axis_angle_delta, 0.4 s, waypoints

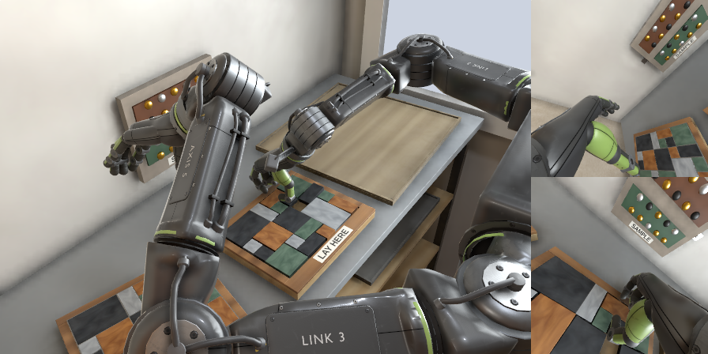R 519 -27 32, -8 2 -100, 100 -4 -8, 20, tips 17 22 107, 17 70 108, 6 44 63, -10 42 56, -22 42 51. L 513 260 274, 14 30 -94, -99 0 -15, 96, tips 15 12 123, 21 -106 124, 4 -106 125, -13 -107 122, -28 -104 102. Base. Camera 45 570 701, 50 -60 -63, -80 -60 -5

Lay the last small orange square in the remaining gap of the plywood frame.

right position: 1.8 -4.3 1.8; rotation: -0.15 -0.47 -0.87 2.7; gripper: 2.2; thumb: 0.0 -0.1 0.0; index: -0.1 0.3 0.0; middle: 0.0 0.0 1.0; ring: 0.0 -0.2 0.6; little: 0.0 -0.1 0.6
left position: 0.0 0.0 0.0
base: 0.0 0.0 0.0
